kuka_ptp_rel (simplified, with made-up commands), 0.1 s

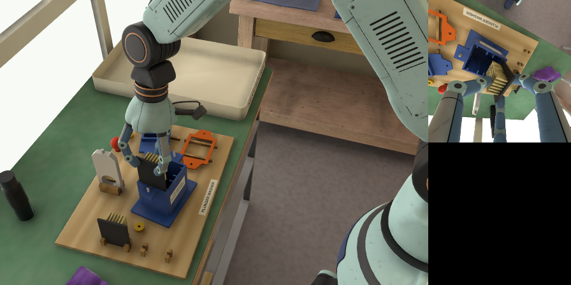R joints -13 28 105 14 41 -102, 449 154 173, -5 19 -98, -22 96 20, 40, tips 0 -24 146, 25 16 148, -25 16 148. Torso joints 271. Base. Camera 4 525 814, 42 -55 -72, -79 -62 1

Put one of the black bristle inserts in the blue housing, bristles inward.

PTP_REL {A1 -0.01, A2 0.21, A3 -0.01, A4 0.06, A5 -0.19, A6 -0.07}
GRIP(24.9)
